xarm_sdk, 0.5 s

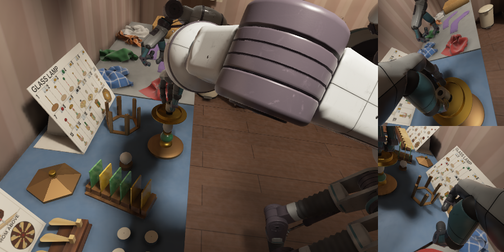R 775 -491 967, -4 4 -100, 71 70 0, 16, tips 24 33 134, 25 83 136, 9 54 93. L 661 -190 972, 0 0 -100, -47 88 0, 34, tips 21 -31 153, 34 -85 155, 9 -84 154. Base. Camera 618 588 1481, -4 -79 -61, -99 -6 14
right.set_servo_cartesian([774.7, -491.2, 967.5, -179.8, -3.0, 134.4])
right.set_gripper_position(111)
right.move_thumb(23.8, 32.7, 133.5)
right.move_index(25.4, 83.3, 135.9)
right.move_middle(8.7, 54.0, 92.7)
left.set_servo_cartesian([660.9, -189.9, 972.4, 180.0, -0.3, -152.2])
left.set_gripper_position(240)
left.move_thumb(21.1, -30.6, 153.2)
left.move_index(34.0, -84.6, 154.9)
left.move_middle(8.6, -84.4, 154.1)
base.move(0.0, 0.0, 0.0)

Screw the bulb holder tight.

right.set_servo_cartesian([774.9, -491.1, 967.3, -179.8, -3.0, 134.4])
right.set_gripper_position(113)
right.move_thumb(23.9, 32.6, 133.5)
right.move_index(25.2, 83.1, 135.7)
right.move_middle(8.7, 54.0, 92.6)
left.set_servo_cartesian([660.8, -189.9, 971.1, 180.0, -0.1, -117.2])
left.set_gripper_position(228)
left.move_thumb(21.8, -31.9, 153.1)
left.move_index(34.0, -83.9, 154.9)
left.move_middle(8.6, -84.5, 154.0)
base.move(0.0, -0.1, 0.0)
